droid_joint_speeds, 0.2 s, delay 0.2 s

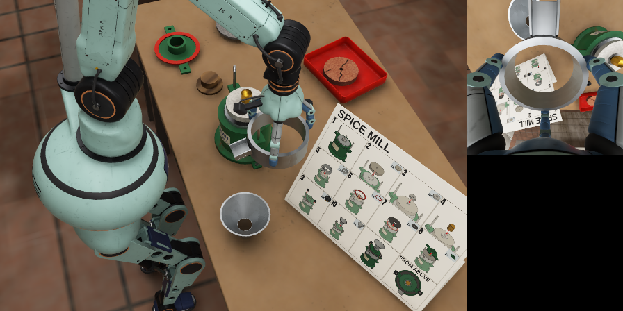R joints 37 -2 119 6 56 -100, 288 -215 294, 1 -1 -100, 51 86 0, 126, tips 0 -74 147, 60 35 147, -60 35 147. Torso joints 269. Base. Camera -63 -894 1275, 20 54 -82, 94 -34 0

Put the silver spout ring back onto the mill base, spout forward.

[-0.69, -0.22, 0.27, -0.11, -0.09, 0.74, 0.22, 0.000, 0.000, 0.000, 0.000, 0.000, 0.000, 0.000, 0.000, 0.000, 0.000, 0.000, 0.000, 0.00]
